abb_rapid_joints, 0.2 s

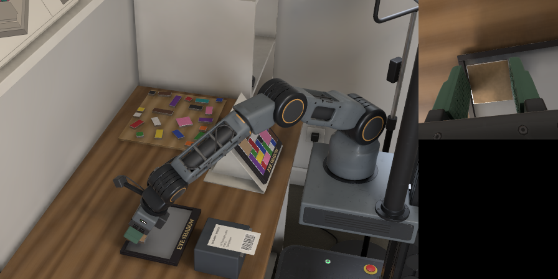R joints -46 57 60 -29 47 -115, 563 431 58, 48 -1 -88, -3 -100 0, 46. Torso joints 415. Base. Camera 110 1479 1111, 20 -80 -57, -97 -25 1
MoveAbsJ [-46.3,56.5,59.9,-28.6,47.1,-115.5], vmax, fine, tool0;
g_MoveTo 46.2;
Set_torso [414.6];
Set_base [0.0,0.0,0.0];

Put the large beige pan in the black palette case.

MoveAbsJ [-46.5,57.1,59.6,-28.4,46.6,-115.6], vmax, fine, tool0;
g_MoveTo 36.2;
